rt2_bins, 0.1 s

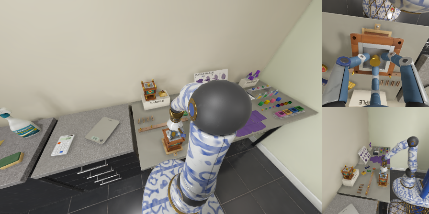R 353 -49 152, -1 0 -100, 38 92 0, 33, tips 0 -24 146, 21 12 146, -21 12 147. Base. Camera 18 129 759, 69 -19 -70, -27 -96 0

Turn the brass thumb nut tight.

0 128 128 128 129 128 171 196 128 128 128 128 128 128 128 128 128 128 128 128
